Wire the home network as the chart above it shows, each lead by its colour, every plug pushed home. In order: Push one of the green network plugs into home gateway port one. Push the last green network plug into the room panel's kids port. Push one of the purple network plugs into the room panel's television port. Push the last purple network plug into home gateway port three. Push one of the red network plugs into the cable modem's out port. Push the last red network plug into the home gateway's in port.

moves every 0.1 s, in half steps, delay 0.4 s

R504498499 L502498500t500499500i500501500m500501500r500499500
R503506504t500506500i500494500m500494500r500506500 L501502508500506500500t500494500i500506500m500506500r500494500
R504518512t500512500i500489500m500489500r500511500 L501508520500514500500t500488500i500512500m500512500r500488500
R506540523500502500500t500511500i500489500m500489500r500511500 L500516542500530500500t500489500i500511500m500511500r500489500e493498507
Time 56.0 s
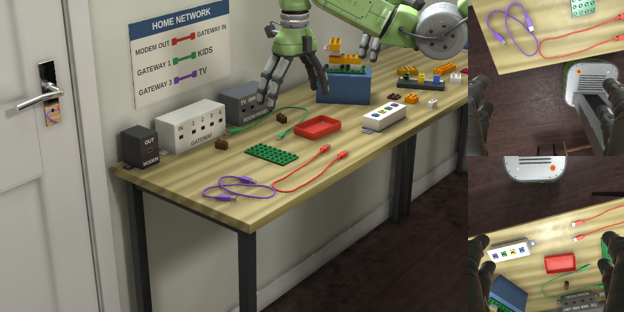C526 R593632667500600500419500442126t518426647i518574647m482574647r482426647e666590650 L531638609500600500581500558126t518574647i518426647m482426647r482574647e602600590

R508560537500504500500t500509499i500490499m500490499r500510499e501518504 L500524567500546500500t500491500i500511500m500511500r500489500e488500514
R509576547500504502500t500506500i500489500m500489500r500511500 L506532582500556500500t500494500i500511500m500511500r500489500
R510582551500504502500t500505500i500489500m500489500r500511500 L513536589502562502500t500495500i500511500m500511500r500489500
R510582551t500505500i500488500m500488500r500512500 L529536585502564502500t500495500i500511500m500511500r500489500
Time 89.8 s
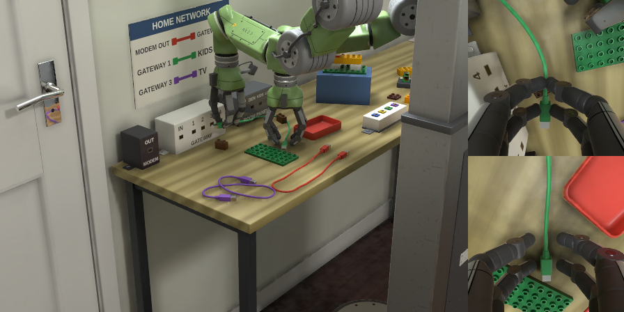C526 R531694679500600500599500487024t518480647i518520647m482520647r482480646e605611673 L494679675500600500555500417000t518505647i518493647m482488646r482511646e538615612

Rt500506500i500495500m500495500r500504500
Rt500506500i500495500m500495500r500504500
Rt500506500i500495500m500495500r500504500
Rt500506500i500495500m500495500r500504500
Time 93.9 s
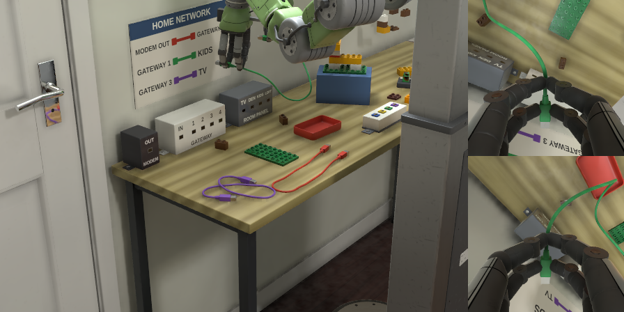C526 R527637722489599509505510401000t518498647i518507647m482511646r482488645e598598680 L497642680492599508464505407000t518505647i518493647m482488646r482511646e538609613

R506502471493556505500 L471492468499526504500e499496490
R502502475493554505500 L471492468499526504500e499494490
R499502480494546503500 L476492473499522504500
R498502486496534503500 L483494482498516502500
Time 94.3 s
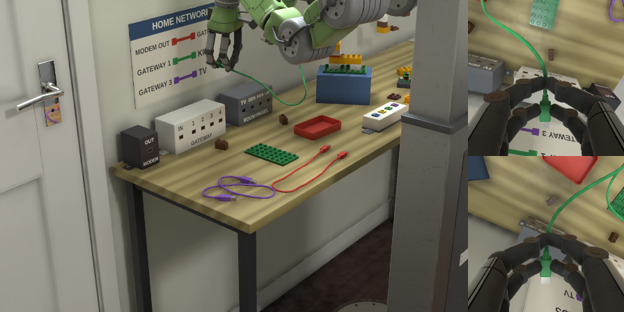C526 R529638716489599510465506407000t518498647i518507647m482511646r482488645e601601678 L490641673491599508448502415000t518505647i518493647m482488646r482511646e538609611

R499502492496520503500 L490496489
hold
hold
hold
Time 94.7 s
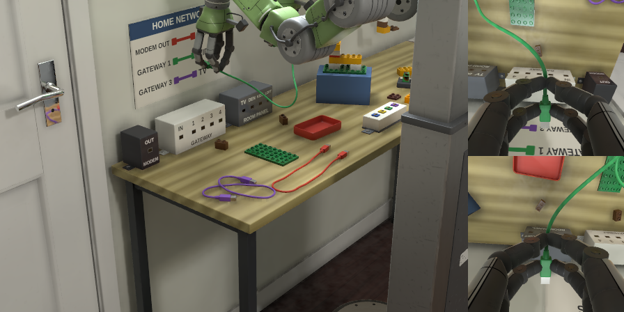C526 R528639712490599510438501421000t518498647i518507647m482511646r482488645e601603677 L485639668490599509436500423000t518505647i518493647m482488646r482511646e538608609

R504498497 L504500499500502500500
R504502497 L502504498
R504518499500498498500 L501516496498502498500
R504538501497498494500 L503536493497500496500
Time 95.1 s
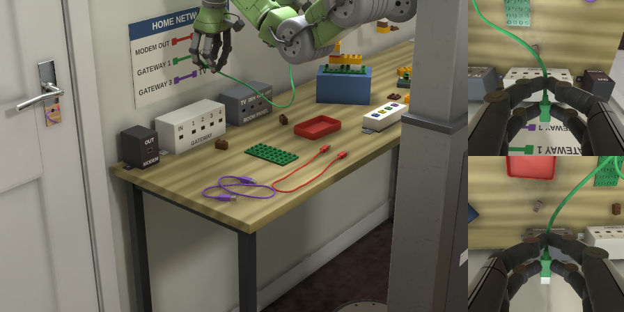C526 R528639712489599509434500425000t518498647i518507647m482511646r482488645e601604677 L484639668490599509434500425000t518505647i518493647m482488646r482511646e537608609

R505568503495496493500 L505568491495500493500
R507592505493496491500 L506592487493502491500
R509606507490494489500 L506606483490502489500
R507606507490494489500 L506606483491500491500
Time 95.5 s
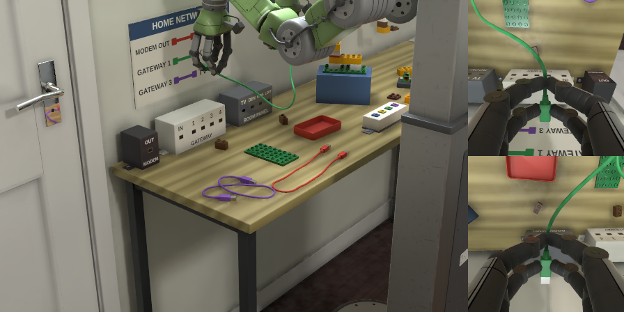C526 R529643712491599508434500425000t518498647i518507647m482511646r482488645e601605677 L484643667491599508433500425000t518505647i518493647m482488646r482511646e538609609

R505602505493496491500 L504602485491500491500
R503592506495498493500 L501592492495502495500
R499580506497498496500 L498582498497502496500
R495564507 L494566503
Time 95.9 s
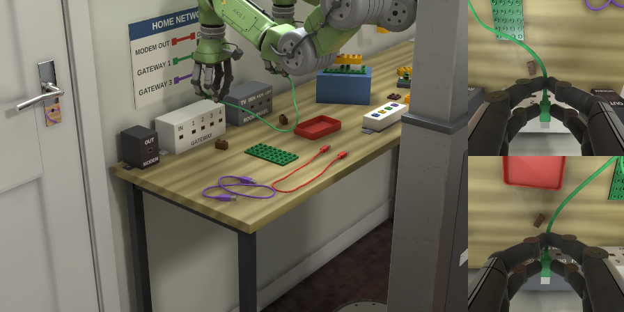C526 R530663713499600501437500422000t518498647i518507647m482511646r482488645e599611679 L485664664499600501433500426000t518506647i518493647m482488646r482511646e538615608

R495546505e493504505 L495546505
R497528505 L496530503
R500512502
hold
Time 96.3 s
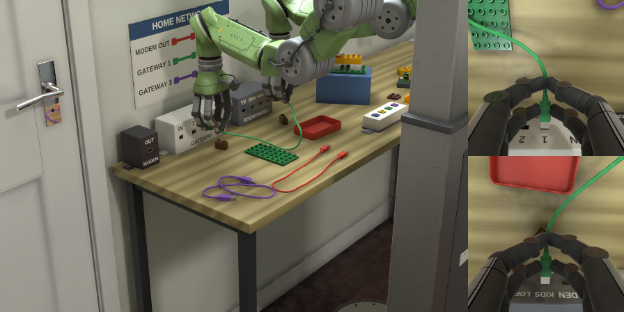C526 R529681714503600498438500421000t518498647i518507647m482511646r482488645e596615680 L485681664502600498432500426000t518506647i518493647m482488646r482511646e537619609

R502498498 L502498500
hold
hold
hold
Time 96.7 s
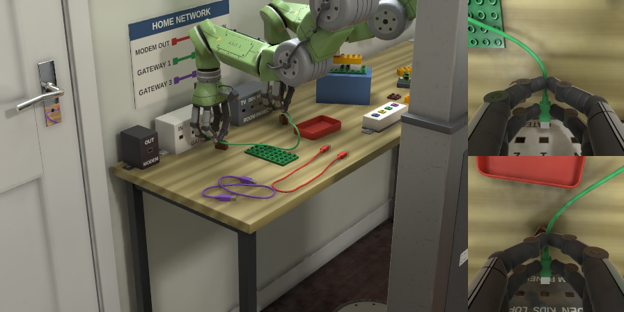C526 R529685715502600498438500421000t518498647i518507647m482511646r482488645e596615681 L484685664502600498432500426000t518506647i518493647m482488646r482511646e536620609

L500498500
L498498502
L495498507502498502500
L493498509
L493498507
L495498507500500502500
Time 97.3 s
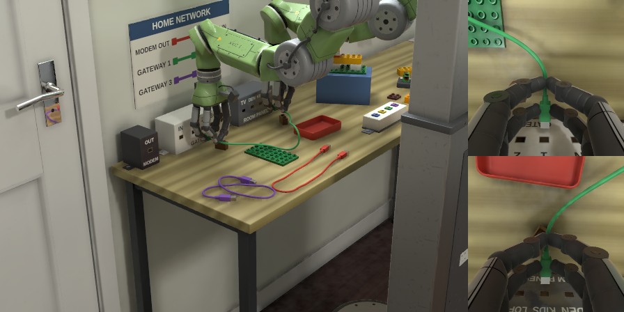C526 R529685715502600498438500421000t518498647i518507647m482511646r482488645e596616681 L484685664502600498432500426000t518506647i518493647m482488646r482511646e536620610

L495498507503500504500i500545461
L493498509
L491498507
L491496507
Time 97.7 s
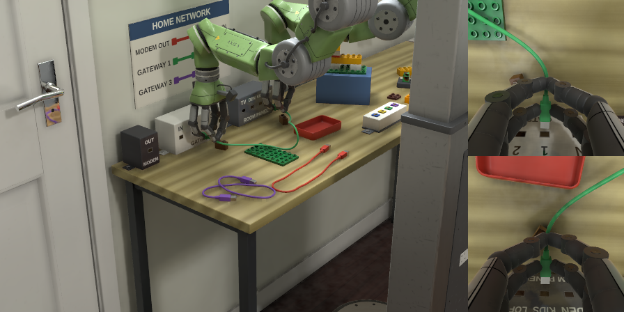C526 R529685715502600498438500421000t518498647i518507647m482511646r482488645e596616681 L482685666501600499433500426000t518504647i518495646m482488646r482511646e535619611

L493496505
L493496507
L491496507500500500500
L489494510
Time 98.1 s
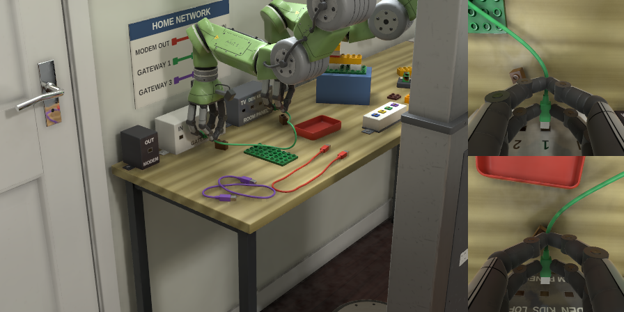C526 R529685715502600499438500421000t518498647i518507647m482511646r482488645e596616681 L481685668500600500433500426000t518504647i518495646m482488646r482511646e534619612

L489494510
L489494510
L488494512
L486494514
